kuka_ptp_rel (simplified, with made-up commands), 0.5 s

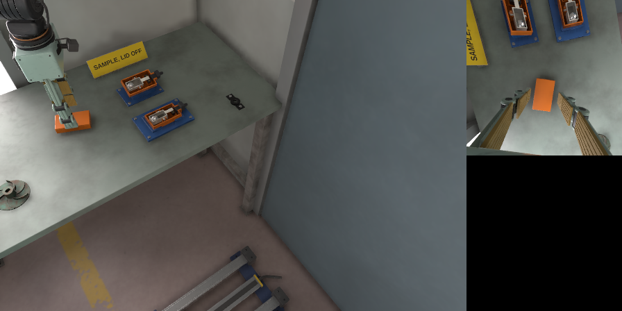R joints -51 50 113 -4 17 75, 477 547 63, 2 -1 -100, -36 -93 0, 76. Torso joints 224. Camera 403 -267 835, 38 44 -81, 80 -59 6

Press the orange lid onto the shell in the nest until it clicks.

PTP_REL {A1 -0.54, A2 0.37, A3 0.03, A4 -0.52, A5 -0.38, A6 1.38}
